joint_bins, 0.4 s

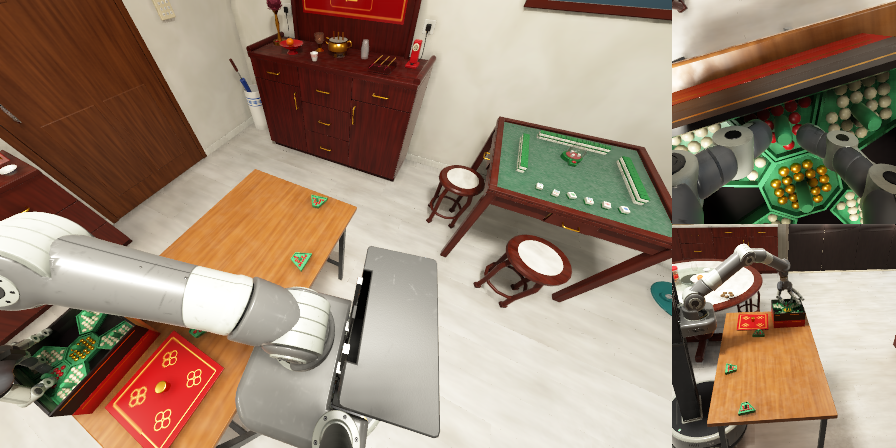R joints -6 52 28 74 -50 68 51, 703 241 109, 9 -4 -100, 86 -50 10, 18, tips 0 -21 175, 30 123 158, 0 20 178, -30 113 167. Torso joints 751. Base. Head -76 53. Camera -42 85 812, 15 -58 -80, -97 -25 0

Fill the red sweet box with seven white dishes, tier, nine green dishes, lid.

131 121 134 125 124 141 122 35 128 128 128 128 128 128 128 128 128 128 131 125 128 128 128 128 128 128
